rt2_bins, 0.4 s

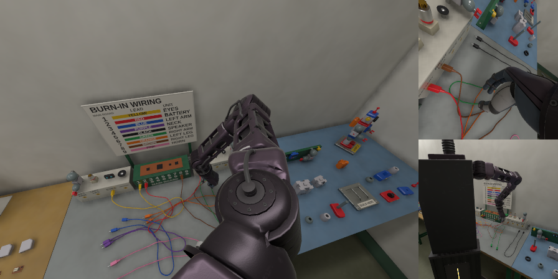R 286 -386 113, 31 17 -93, -82 -45 -36, 23, tips 12 21 105, 20 58 105, 5 57 105, -8 34 55, -18 33 50. Base. Head -60 46. Camera 91 -73 794, 35 -60 -72, -87 -50 0

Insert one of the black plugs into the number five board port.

0 84 68 127 102 153 155 180 128 128 128 128 128 128 128 128 128 128 128 128 128 128 128 128 128 128 128 128
